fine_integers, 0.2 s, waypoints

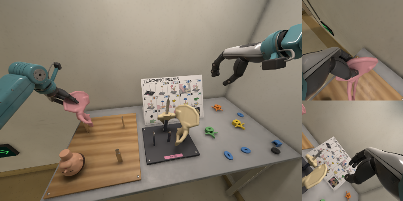R 501 -320 381, 33 -6 -94, 93 19 31, 32, tips 15 23 124, 24 70 125, 7 70 125. L 708 297 204, 27 -57 -78, -33 -81 48, 6, tips 14 -36 124, 25 -57 126, 6 -58 125. Base. Head -10 35. Camera 191 -15 533, 81 -14 -57, -17 -98 0
50144,-32022,38095,18147,21763,2394,3228,1466,2280,12420,2362,6978,12508,673,7038,12470,70794,29716,20380,25022,-3275,4806,602,1447,-3636,12417,2471,-5670,12562,628,-5807,12497,0,0,0,-1747,6096

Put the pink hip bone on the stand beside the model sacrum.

50120,-32029,38092,18146,21763,2395,3220,1488,2302,12338,2360,6984,12506,624,6991,12469,70510,29257,22081,25008,-3274,4809,0,1724,-5806,11531,2192,-4522,12108,557,-4822,12029,0,-4,0,-1757,6105
